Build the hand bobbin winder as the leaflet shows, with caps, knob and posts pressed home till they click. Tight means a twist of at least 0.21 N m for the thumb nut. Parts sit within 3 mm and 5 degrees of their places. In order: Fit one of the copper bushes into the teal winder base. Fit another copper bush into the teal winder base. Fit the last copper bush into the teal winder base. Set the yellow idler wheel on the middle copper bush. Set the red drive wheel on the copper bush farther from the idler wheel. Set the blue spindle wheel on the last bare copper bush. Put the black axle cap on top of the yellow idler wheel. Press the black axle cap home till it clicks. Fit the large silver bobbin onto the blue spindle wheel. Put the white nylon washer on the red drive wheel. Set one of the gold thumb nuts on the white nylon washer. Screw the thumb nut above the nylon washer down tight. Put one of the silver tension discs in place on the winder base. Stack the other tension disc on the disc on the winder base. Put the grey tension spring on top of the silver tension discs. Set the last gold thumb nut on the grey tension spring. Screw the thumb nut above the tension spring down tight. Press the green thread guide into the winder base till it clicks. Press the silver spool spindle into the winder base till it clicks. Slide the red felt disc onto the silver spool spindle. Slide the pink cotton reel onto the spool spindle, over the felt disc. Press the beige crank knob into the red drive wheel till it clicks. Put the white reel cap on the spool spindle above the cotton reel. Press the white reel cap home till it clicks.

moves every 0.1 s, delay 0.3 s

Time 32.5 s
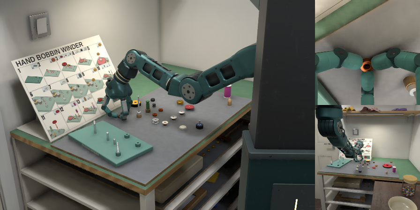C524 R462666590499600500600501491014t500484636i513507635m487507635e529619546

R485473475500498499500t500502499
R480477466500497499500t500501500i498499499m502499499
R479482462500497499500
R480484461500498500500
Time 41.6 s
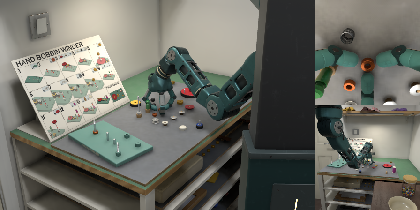C524 R500666603500600500592500460026t500478636i518511636m481511636e550635546

Ri496498500m504498500
Rt500501500i499499500m504498500
Rt500500499i498499498m501499498
Rt500502498i496497497m503498497
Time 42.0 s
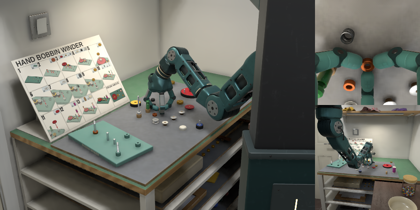C524 R500666603500600500592500460015t500484636i514508637m486508636e550635546

Rt500502498m502499497
Rt500502499m502499499
hold
Ri497498499
hold
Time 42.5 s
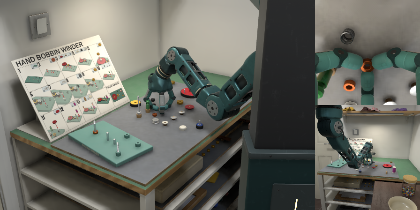C524 R500666603500600500592500460014t500484635i513508636m487507635e550635546

R500492500
R500477500
R497462498500498500500
R492454493500495499500
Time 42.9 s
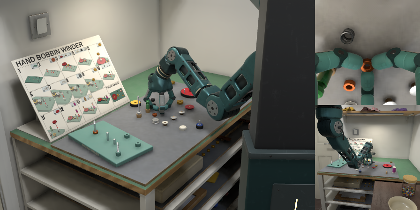C524 R500666603500600500592500460014t500484636i513508636m487507636e550634546

R484455486500490499500
R476464479500485499500i497497497m502498499
R472477473499482498500t500502499i497497497m502498499
R471488471499481498500i497497497m502498499
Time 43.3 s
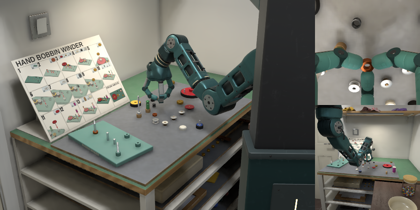C524 R498649601500600500594500465014t500484636i513508636m487507636e545628551

R472496471499481499500i497497498m502498499
R474500470499481499500i497497498m502498499
R474501469500481500500
R475502467500481500500i497497498m502498499
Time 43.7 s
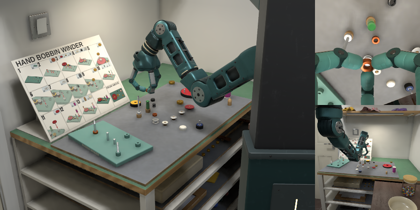C524 R486640589503600500600497491014t500484636i513508636m487507636e536623549

R476503466499482500500i497497498m502498499
R477502466499482500500i497497498m502498498
R478502466500481500500i497497498m502498498
R479502465500481501500i497497498m502498498
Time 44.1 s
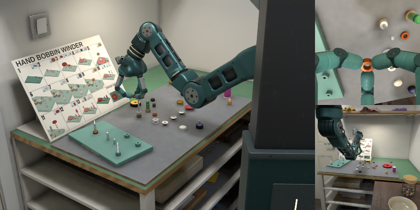C524 R475641575503600501598496520014t500484636i513508636m487507636e530622543

R480501463499481501500i497497498m502498499
R481501462499481501500i497497498m502498499
R482503462499481501500i498497498m501498499
R484506461499481502500i498497498m501498499
